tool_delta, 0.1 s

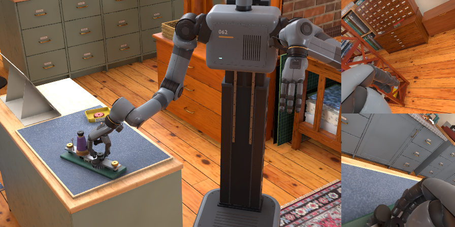R -315 1012 1650, 1 100 0, -100 1 3, 28, tips 16 24 124, 26 69 125, 6 69 125, -13 41 58. L 351 664 1377, 1 100 0, 28 0 96, 96, tips 17 13 122, 29 -106 123, 6 -107 125, -18 -107 121. Base. Camera 1094, -1 45 89, 100 3 0

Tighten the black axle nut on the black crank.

R499501500500501444490t501508499i500496500m500497499r500499508 L500499500 B500500500
